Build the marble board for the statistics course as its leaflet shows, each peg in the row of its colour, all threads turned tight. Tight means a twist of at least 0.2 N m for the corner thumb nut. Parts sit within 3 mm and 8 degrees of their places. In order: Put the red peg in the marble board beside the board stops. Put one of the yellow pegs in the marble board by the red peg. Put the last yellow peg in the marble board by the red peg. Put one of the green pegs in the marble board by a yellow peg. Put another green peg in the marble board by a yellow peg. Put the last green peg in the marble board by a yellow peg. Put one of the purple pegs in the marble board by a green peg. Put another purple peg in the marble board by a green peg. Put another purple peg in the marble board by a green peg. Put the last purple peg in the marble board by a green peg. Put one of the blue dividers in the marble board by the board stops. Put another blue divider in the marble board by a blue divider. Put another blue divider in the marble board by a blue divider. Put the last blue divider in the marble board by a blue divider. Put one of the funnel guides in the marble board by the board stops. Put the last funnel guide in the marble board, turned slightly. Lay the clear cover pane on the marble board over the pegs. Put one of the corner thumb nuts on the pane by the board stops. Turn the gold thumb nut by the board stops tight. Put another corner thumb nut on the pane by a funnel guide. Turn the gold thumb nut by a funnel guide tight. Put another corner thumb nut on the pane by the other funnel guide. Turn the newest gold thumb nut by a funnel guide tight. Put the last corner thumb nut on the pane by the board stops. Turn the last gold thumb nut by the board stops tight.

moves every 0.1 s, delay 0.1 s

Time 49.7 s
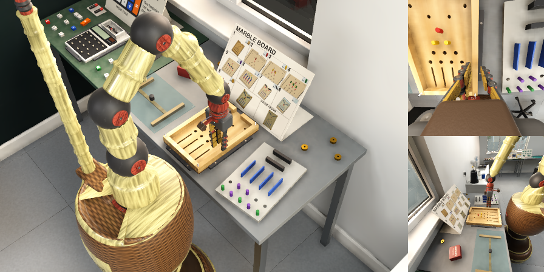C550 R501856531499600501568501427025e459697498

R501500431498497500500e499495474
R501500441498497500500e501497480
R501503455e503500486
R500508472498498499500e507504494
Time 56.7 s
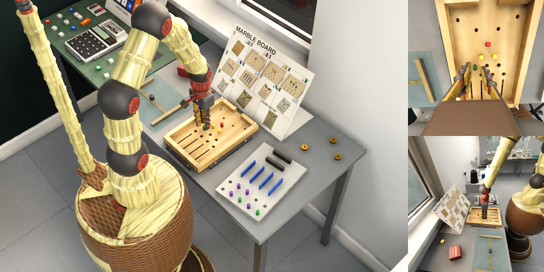C550 R486860566500600500564500423024e456702518

R511485466500499500500
R517492452500498500500
R521497443500497500500
R522499438
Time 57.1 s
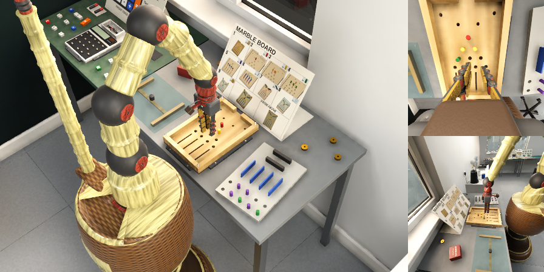C550 R492856550500600501566501425024e456698509

R521499437499498500500
R521499438499497499500
R522499438498497499500
R522499437498497499500
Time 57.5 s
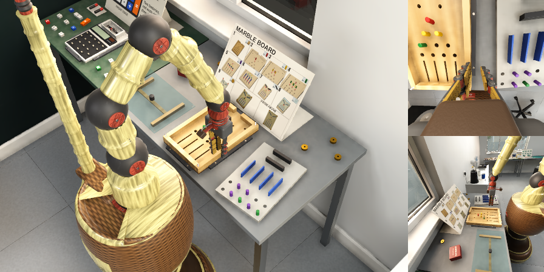C550 R502856520499600502569502428024e459696493

R522499437
R521500436498498499500
R521500439498497499500
R518501448
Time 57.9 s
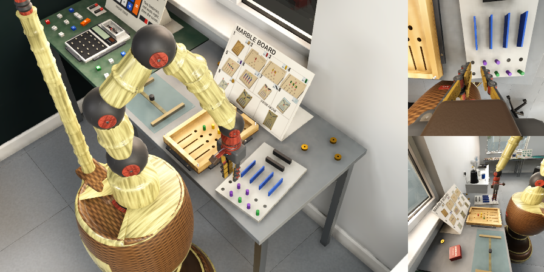C550 R510856497499600502572502430024e462695485

R514502459497499499500
R507507475497499499500
R503511489
R501510497
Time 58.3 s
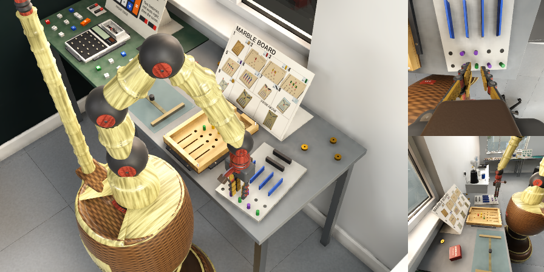C550 R516860482500600501573501431024e468698478

R500506499
hold
hold
hold
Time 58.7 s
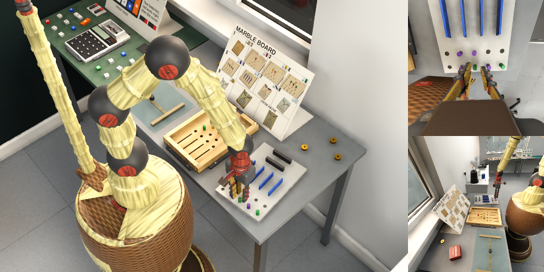C550 R516862482500600500573500431024e470699478

R499499500
hold
R498499501
R498499501
hold
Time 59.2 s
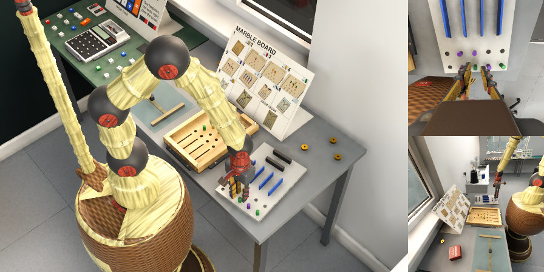C550 R516862482500600500573500432024e470699479

hold
R499508500500500500475
R498515500
R498512500
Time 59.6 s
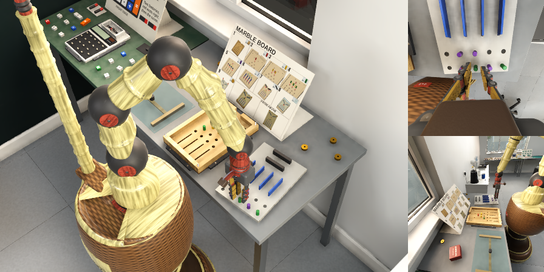C550 R515865482500600500573500432024e471700479

R500503500
hold
hold
hold
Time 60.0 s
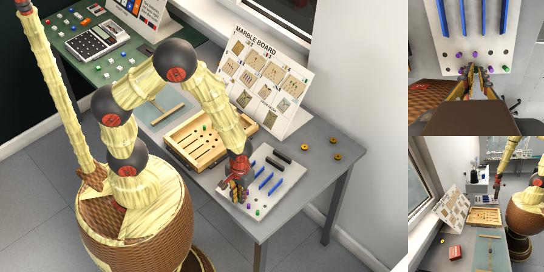C550 R515867482500600500573500432010e474702479

hold
hold
hold
R499494500
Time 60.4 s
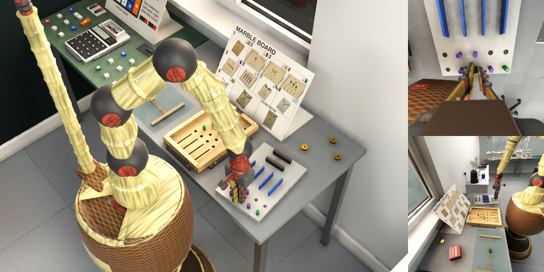C550 R516867482500600500573500432009e474702479

R499489501
R498481503
R496476509
R492478523501501501500
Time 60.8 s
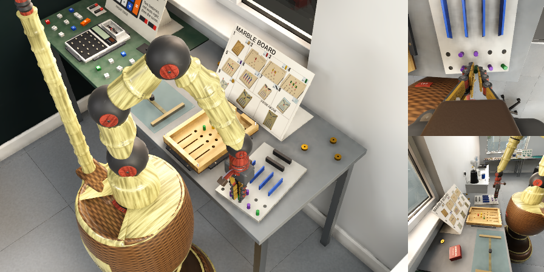C550 R516861483501600500573499431008e470699479

R488485538
R484492552500502500500
R480497562501503500500
R478499565502503501500
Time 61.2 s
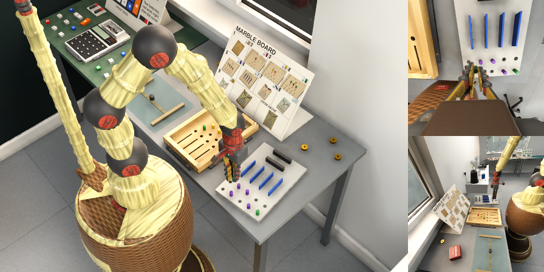C550 R509856505501600498570498429008e461695488

R478499565502503501500
R478499565502503501500
R479499565503502501500
R479499565503502501500
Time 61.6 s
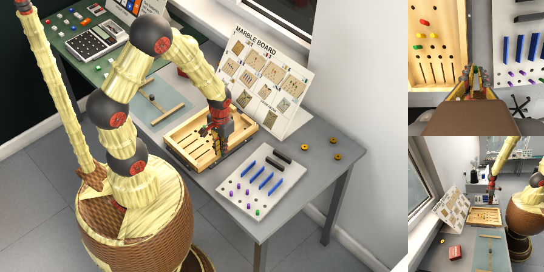C550 R501856530501600498568498426008e459696497

R480499563502503501500
R482502555502503502500
R486506543502502502500
R492512526502501501500
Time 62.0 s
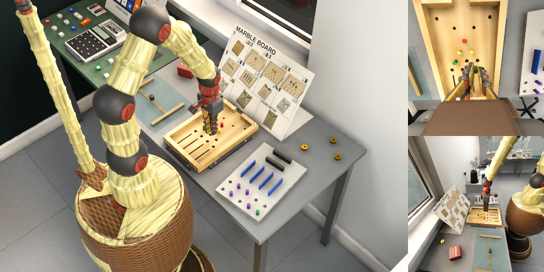C550 R493857556500600499565499424008e458699510

R496516512
R498514503
R500508500
R500503499
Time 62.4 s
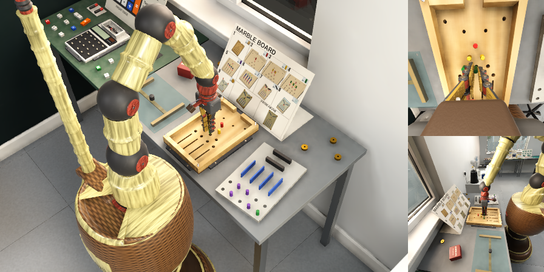C550 R491863561500600500564500424008e460704518

hold
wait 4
R501498498
hold
hold
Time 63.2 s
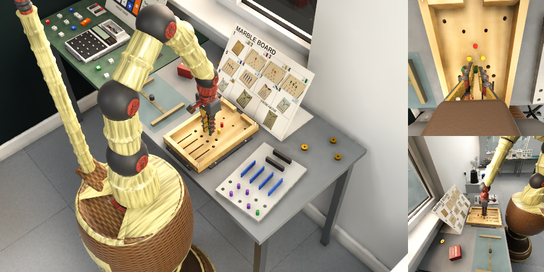C550 R491864561500600500565500424008e460704518

hold
hold
R500499498
R500501498
R500503498
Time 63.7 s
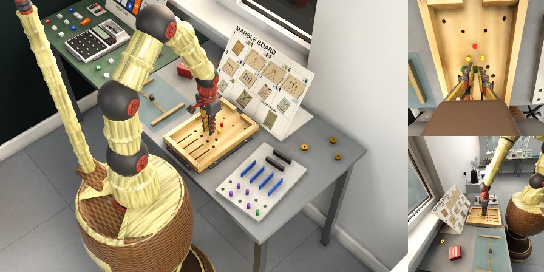C550 R491864561500600500564500424008e461704518

R500504499
R500505499
R500506498
R500508498
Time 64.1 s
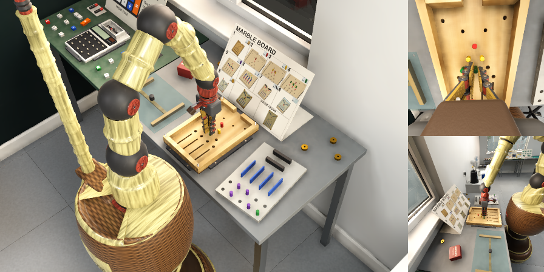C550 R492865561500600500565500424008e461705519

R500509498
R500499499
hold
hold
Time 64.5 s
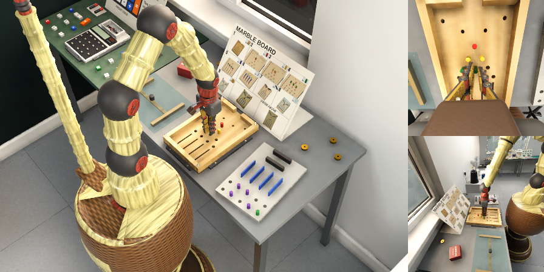C550 R492865561500600500564500424008e461705519

hold
hold
hold
R499497498
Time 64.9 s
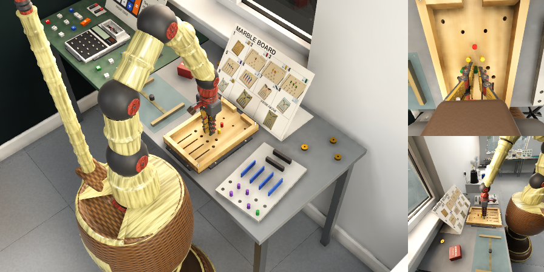C550 R492865561500600500564500424008e461705519

R499496498
R500496498
R500497498
hold
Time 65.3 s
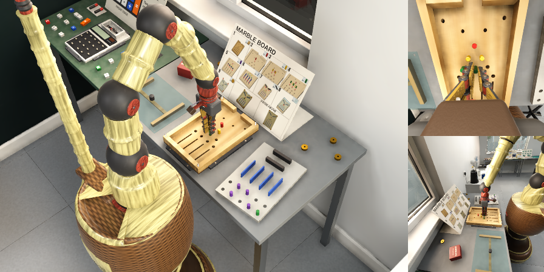C550 R492864560500600500564500424008e461704518

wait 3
R499499499
R499500499
R500502499
R500503499
R500504499
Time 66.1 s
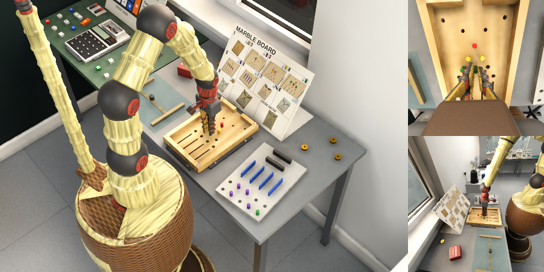C550 R491865561500600500565500424008e461705519

R500505499
R500505499
R500502499
hold
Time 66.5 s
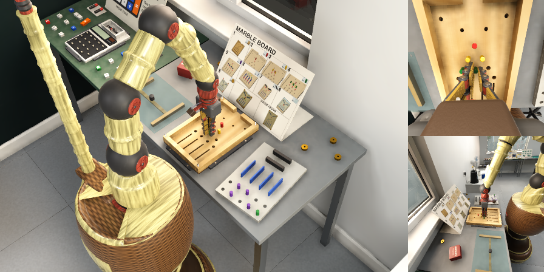C550 R491867560500600500564500424008e462706520

hold
R500501499500500500516
hold
hold
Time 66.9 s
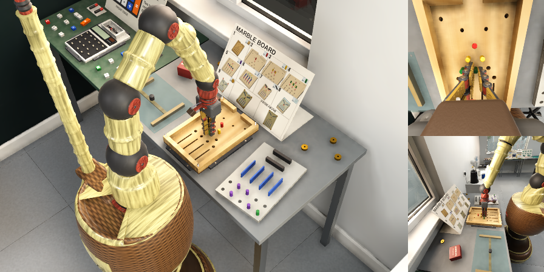C550 R491867560500600500564500424008e462706520

R500500499
hold
hold
R500497498
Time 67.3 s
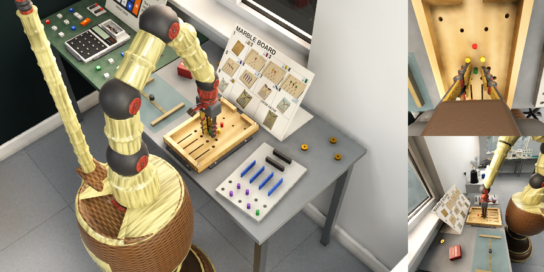C550 R491867561500600500564500424025e462706520

R500497499
R500494499
R500489498
R501481496
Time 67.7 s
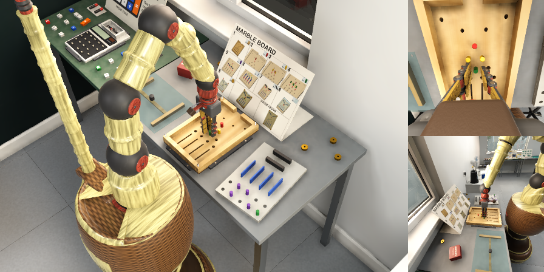C550 R491866561500600500564500424025e461705520

R502477492
R508479482
R513485468500499500500
R519492455500498500500
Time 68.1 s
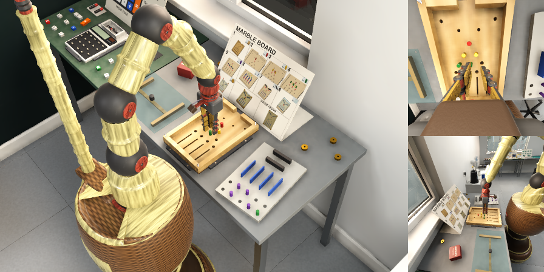C550 R494858555500600500565500424025e458700512

R522496446
R524499443499498500500
R524499442499498499500
R524499442499498499500
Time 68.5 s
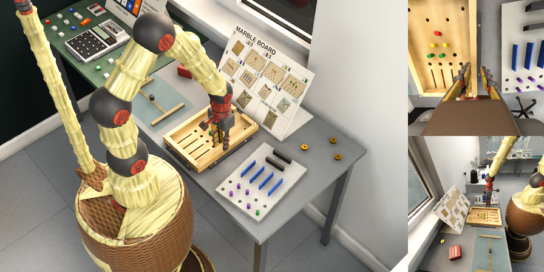C550 R503856532499600501567502426025e461697501

R524499441498498499500
R524499441498498499500
R524499442498498499500
R524499442498498499500
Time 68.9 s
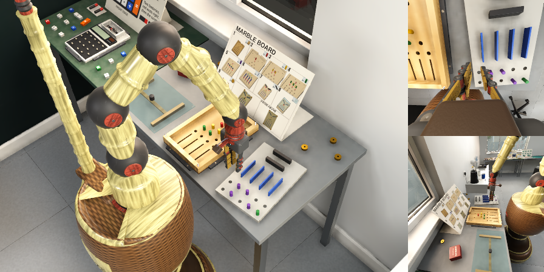C550 R515856504499600502569502428025e466697487

R524499442498497499500
R523499442
R523499444498498499500
R520500452498498499500
